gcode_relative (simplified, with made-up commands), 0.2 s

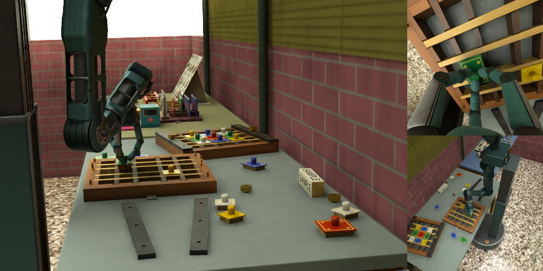R 148 224 76, -1 1 -100, 62 -79 -2, 13, tips 0 -15 152, 14 8 152, -12 7 151. Base. Camera 104 -1409 438, 16 97 -19, 98 -17 -3

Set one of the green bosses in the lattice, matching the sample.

G91 G1 X0.2 Y-0.4 Z-1.2 A0.3 B-0.1 C0.0 S0.0
